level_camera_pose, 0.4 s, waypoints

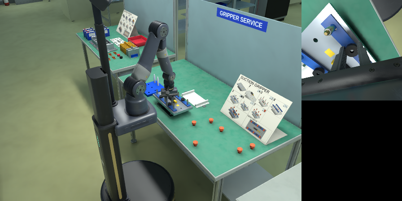R 79 1052 1591, 0 100 0, -99 0 -11, 27. Base. Camera 1140, -3 54 84, 100 5 0
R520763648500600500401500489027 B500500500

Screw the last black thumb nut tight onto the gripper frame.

R520763648500600500431500572000
